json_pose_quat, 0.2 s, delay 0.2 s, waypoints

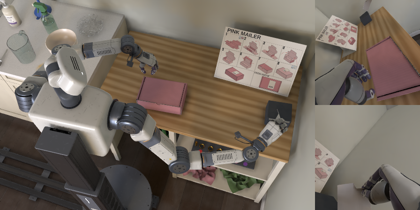R 353 -823 982, 75 -52 -42, 35 -24 91, 0, tips 15 38 124, 21 48 125, 5 50 124, -13 46 121, -27 49 109. L 522 -132 961, -2 10 -100, -22 97 10, 25, tips 15 -27 124, 21 -67 125, 4 -67 126, -13 -68 121, -28 -70 109. Base. Camera -503 -559 2399, 49 19 -85, 26 -96 -7
{"right": {"position": [0.353, -0.823, 0.982], "rotation": [0.477, 0.747, 0.391, 0.250], "gripper": 0.000, "thumb": [0.015, 0.038, 0.124], "index": [0.021, 0.048, 0.125], "middle": [0.005, 0.050, 0.124], "ring": [-0.013, 0.046, 0.121], "little": [-0.027, 0.049, 0.109]}, "left": {"position": [0.522, -0.132, 0.961], "rotation": [0.004, 0.110, -0.993, -0.049], "gripper": 0.025, "thumb": [0.015, -0.027, 0.124], "index": [0.021, -0.067, 0.125], "middle": [0.004, -0.067, 0.126], "ring": [-0.013, -0.068, 0.121], "little": [-0.028, -0.070, 0.109]}, "base": [0.000, 0.000, 0.000]}

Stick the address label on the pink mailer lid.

{"right": {"position": [0.363, -0.767, 0.986], "rotation": [0.475, 0.745, 0.395, 0.251], "thumb": [0.016, 0.046, 0.122], "index": [0.021, 0.046, 0.124], "middle": [0.004, 0.047, 0.123]}, "left": {"rotation": [0.005, 0.113, -0.992, -0.047], "middle": [0.004, -0.067, 0.125], "ring": [-0.013, -0.068, 0.122]}}
